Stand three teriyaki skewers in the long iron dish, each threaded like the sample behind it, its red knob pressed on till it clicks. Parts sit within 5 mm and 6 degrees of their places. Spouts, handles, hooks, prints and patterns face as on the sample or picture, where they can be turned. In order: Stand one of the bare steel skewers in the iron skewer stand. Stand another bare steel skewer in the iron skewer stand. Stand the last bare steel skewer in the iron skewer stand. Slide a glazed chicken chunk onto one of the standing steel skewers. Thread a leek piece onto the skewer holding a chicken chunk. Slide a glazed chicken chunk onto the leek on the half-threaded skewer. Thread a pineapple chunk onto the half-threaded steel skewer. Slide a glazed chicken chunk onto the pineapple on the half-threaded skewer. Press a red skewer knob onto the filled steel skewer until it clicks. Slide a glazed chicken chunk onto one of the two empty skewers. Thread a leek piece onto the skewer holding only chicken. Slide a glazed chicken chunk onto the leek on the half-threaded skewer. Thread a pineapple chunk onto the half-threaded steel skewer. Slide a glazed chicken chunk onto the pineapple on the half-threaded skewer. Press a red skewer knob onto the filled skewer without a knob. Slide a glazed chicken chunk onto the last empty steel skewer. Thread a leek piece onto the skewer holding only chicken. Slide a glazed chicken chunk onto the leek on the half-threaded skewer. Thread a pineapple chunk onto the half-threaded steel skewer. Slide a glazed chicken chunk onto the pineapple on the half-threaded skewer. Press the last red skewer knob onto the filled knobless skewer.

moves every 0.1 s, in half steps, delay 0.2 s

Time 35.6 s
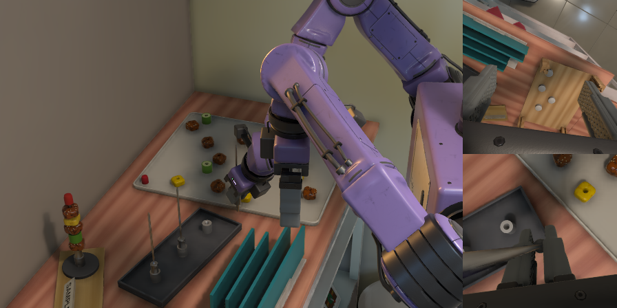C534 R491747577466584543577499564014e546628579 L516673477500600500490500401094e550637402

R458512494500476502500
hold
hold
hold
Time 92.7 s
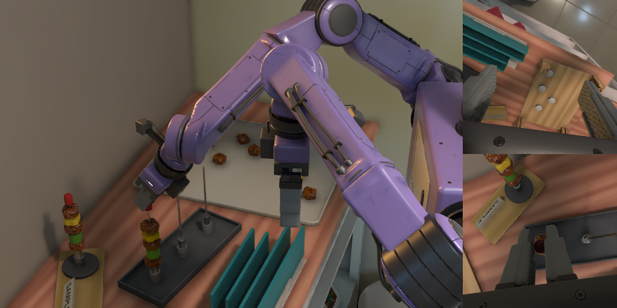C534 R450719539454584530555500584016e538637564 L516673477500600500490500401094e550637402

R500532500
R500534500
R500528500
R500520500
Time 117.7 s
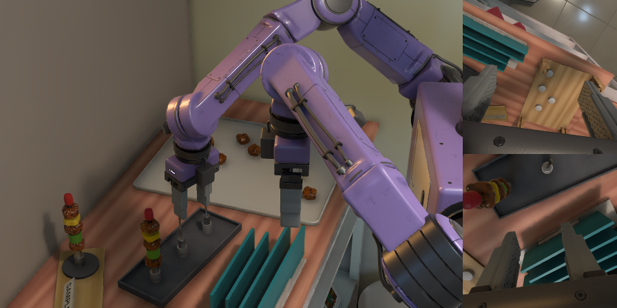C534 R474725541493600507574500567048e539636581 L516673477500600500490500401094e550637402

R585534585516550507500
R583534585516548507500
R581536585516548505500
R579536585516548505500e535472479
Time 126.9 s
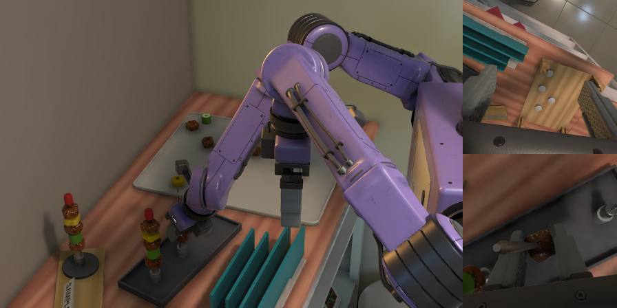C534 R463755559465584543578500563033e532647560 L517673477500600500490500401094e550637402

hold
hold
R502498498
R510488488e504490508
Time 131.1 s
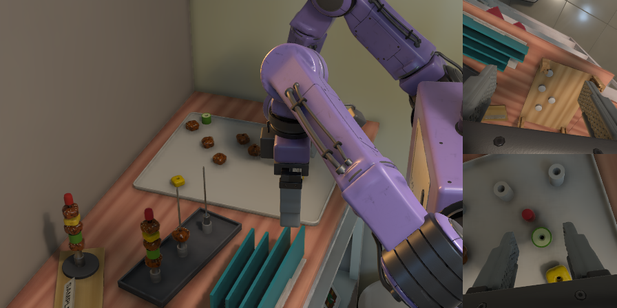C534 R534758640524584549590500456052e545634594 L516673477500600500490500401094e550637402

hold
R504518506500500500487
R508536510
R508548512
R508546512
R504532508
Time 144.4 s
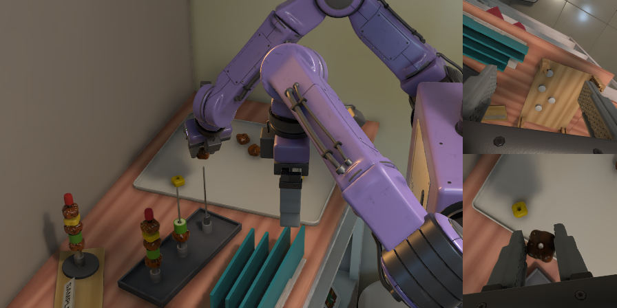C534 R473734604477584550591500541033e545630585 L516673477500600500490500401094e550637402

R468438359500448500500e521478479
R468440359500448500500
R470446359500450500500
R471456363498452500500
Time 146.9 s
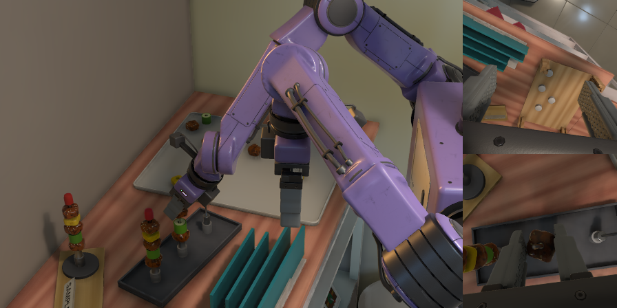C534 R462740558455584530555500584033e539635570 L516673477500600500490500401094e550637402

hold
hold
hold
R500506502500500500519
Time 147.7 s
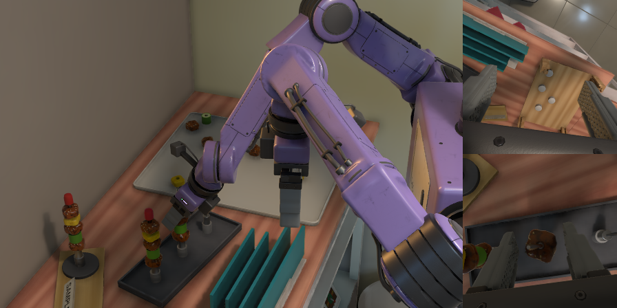C534 R462744558455584530555500584052e538637568 L516673477500600500490500401094e550637402

R502472498
R502444498500502500500
R504414498500504500500
R506388504500510500500e545454536
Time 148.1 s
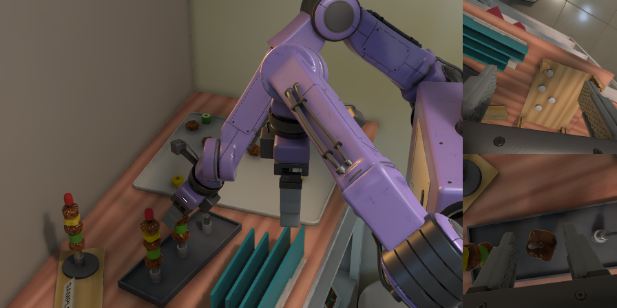C534 R462742558454584530555500584052e538636569 L516673477500600500490500401094e550637402

R507372514500516500500
R506388544500520500500
R501430582500522500500
R495484614500522498500
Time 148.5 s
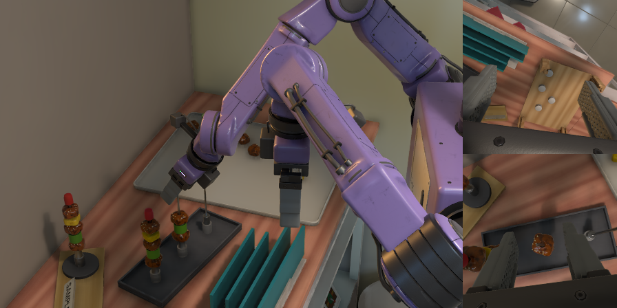C534 R463723560456584533560500580052e547627575 L516673477500600500490500401094e550637402

R491530630500522498500
R489560634500522500500e478528545
R489574630500522500500
R491582626500524500500
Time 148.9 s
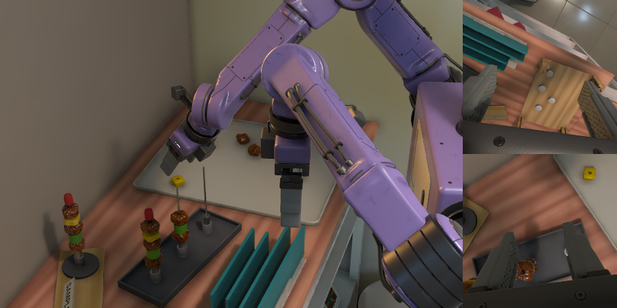C534 R463722576461584537568500573052e548627580 L516673477500600500490500401094e550637402

R491586622500524500500
R491588622500522500500
R491590622500522500500
R489590620502522500500
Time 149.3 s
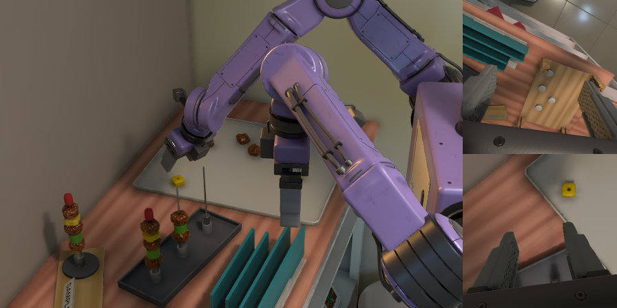C534 R461736598466584542578500562052e541635588 L516673477500600500490500401094e550637402

R490590614502522502500e461572536
R490584596502520502500e465572531
R491576572500516502500
R492558546500510500500
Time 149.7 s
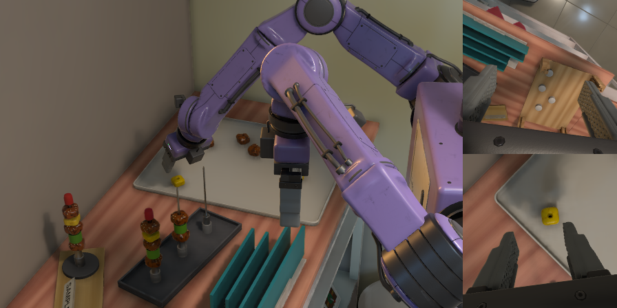C534 R459749614471584546584500554052e536643592 L516673477500600500490500401094e550637402

R493536524500506500500
hold
hold
hold
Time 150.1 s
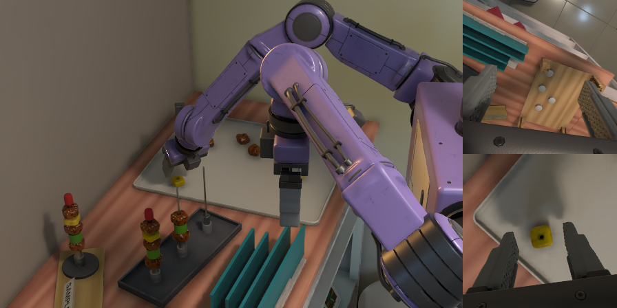C534 R458758622474584547587500549052e532652595 L516673477500600500490500401094e550637402

hold
hold
R498518504500500500492
R496536510
R494548512
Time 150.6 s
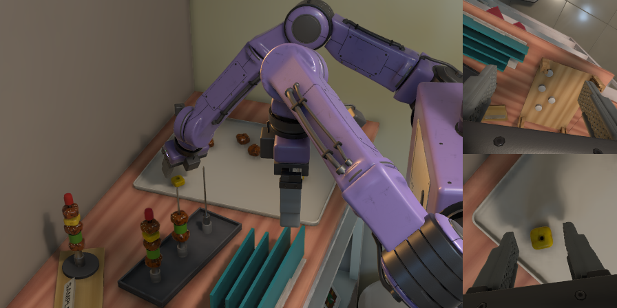C534 R458759622474584548588500548051e532653595 L516673477500600500490500401094e550637402

R494546512
R494532508
R498516504500500502500
hold
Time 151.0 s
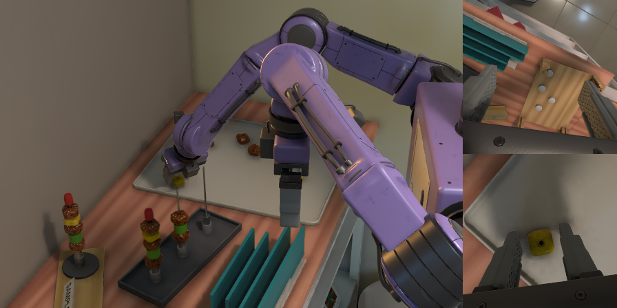C534 R456766624474584548588499548044e529659595 L516673477500600500490500401094e550637402

hold
hold
hold
R500500502500500500482
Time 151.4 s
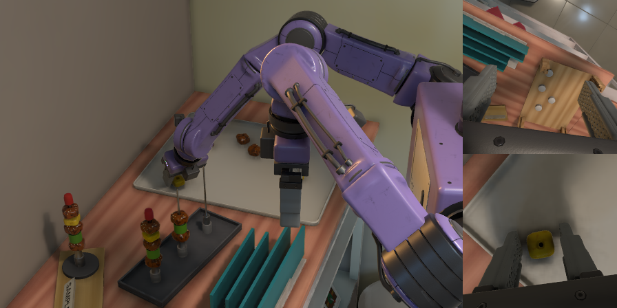C534 R457766624474584548588500548044e529660595 L516673477500600500490500401094e550637402

hold
R500500500
hold
R500496500
R500482500500500500496
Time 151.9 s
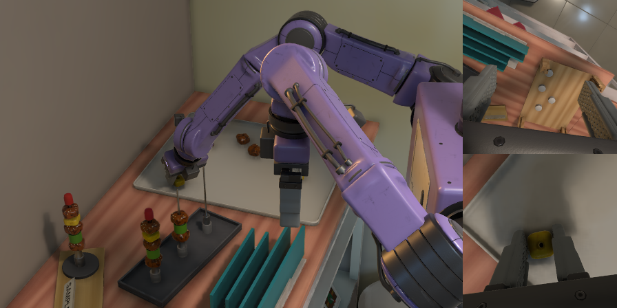C534 R456766624474584548588500548030e529660595 L516673477500600500490500401094e550637402

R500462496500498500500
R501436482500492500500
R503414464500486500500
R506400438500482500500
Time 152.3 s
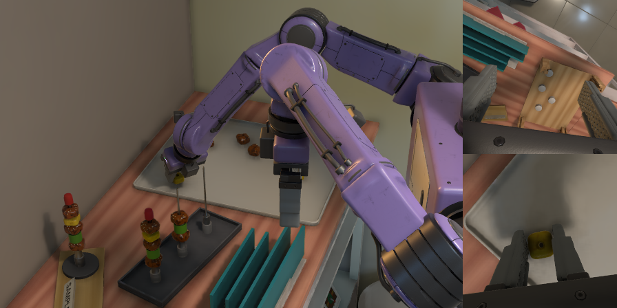C534 R456763624473584548587500549030e530658595 L516673477500600500490500401094e550637402

R509396416500478498500e543418488
R510398400500476498500e545422484
R510400392500476498500e545426480
R510404388500476500500e543432476
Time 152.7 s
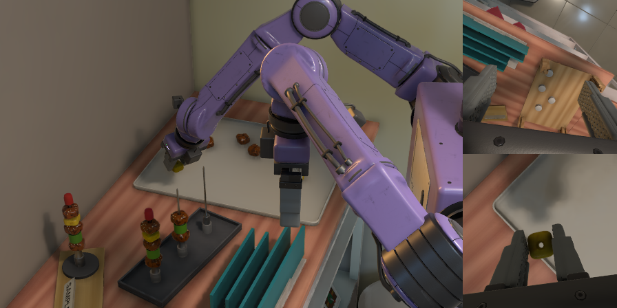C534 R457746612468584544581500559030e537643593 L516673477500600500490500401094e550637402

R510408386500476500500
R511410382500476500500
R513414378500474500500
R513422374500474498500
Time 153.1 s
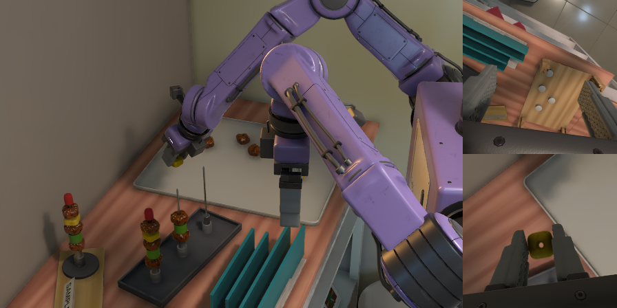C534 R459731595462584540573500569030e544633589 L516673477500600500490500401094e550637402

R513434370500476498500
R513454368500476498500e515478463
R511472372500478500500e508488460
R510488390498480500500
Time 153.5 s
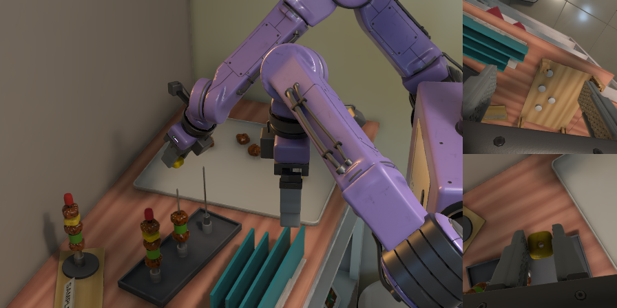C534 R461720575458584535563500578030e548627583 L516673477500600500490500401094e550637402

R509498414498486500500
R506502446498490500500
R503502472
R500500490500498500500
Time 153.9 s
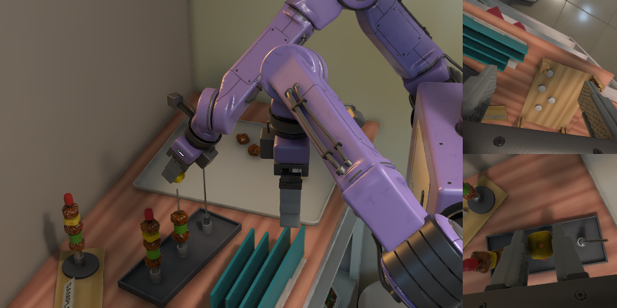C534 R462718560455584531556500583030e549626579 L516673477500600500490500401094e550637402

hold
hold
hold
R500508498
R500516498
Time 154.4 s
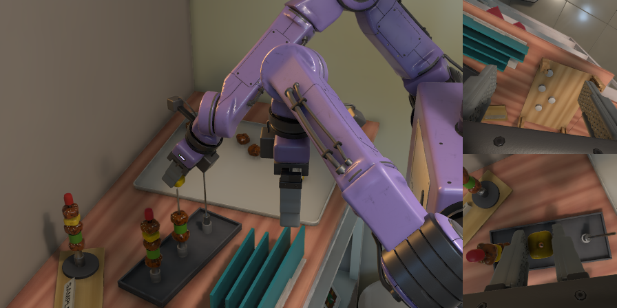C534 R463719558454584530555500584030e548626577 L516673477500600500490500401094e550637402

R500522500
R500526500
R500536500
R500548500
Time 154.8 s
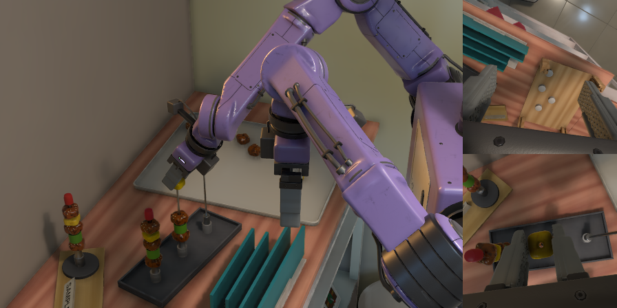C534 R463720558454584530555500584030e548627576 L516673477500600500490500401094e550637402

R500564500
R500576500
R500576502
R500566502
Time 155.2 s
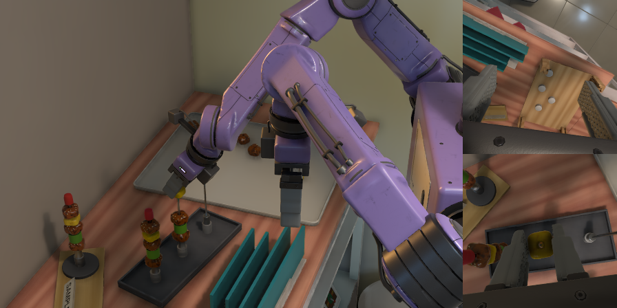C534 R463726558454584530555500584030e545629574 L517673477500600500490500401094e550637402

R500546500
hold
hold
hold
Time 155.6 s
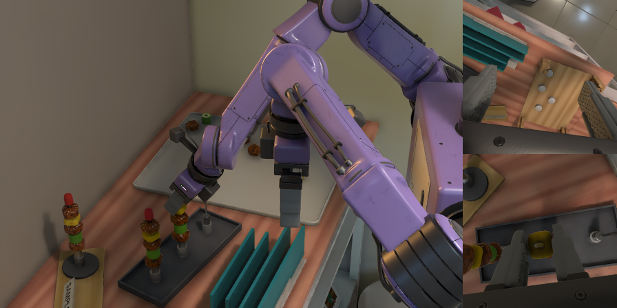C534 R462737558454584530555500584030e541633570 L516673477500600500490500401094e550637402

hold
R500506502
R500506502500500500519
hold
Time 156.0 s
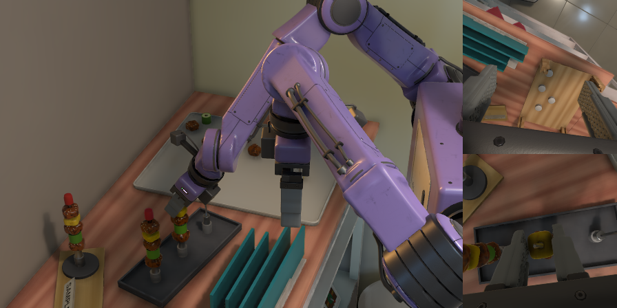C534 R463737558454584530555500584030e541633570 L517673477500600500490500401094e550637402

hold
hold
R502498498
R516492491
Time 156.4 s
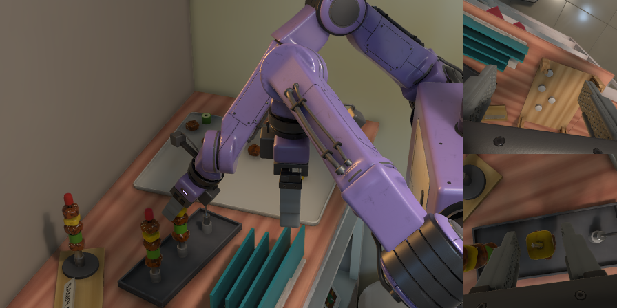C534 R462738558454584530555500584049e541633569 L516673477500600500490500401094e550637402

R533488479e516482495
R561480466500508500500
R583474465500516500500
R600478500500530500500
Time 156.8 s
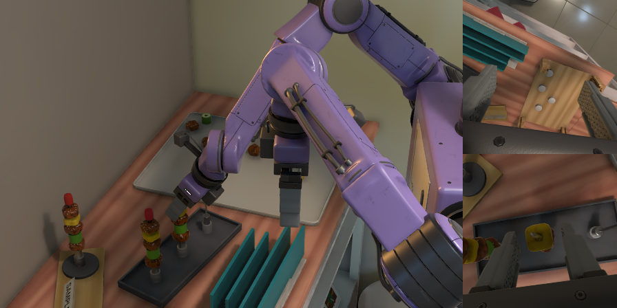C534 R465737556454584530555500584049e542632569 L516673477500600500490500401094e550637402

R602488544500540498500
R590504594500548498500
R571516625500550498500
R554524642500552500500e507492526
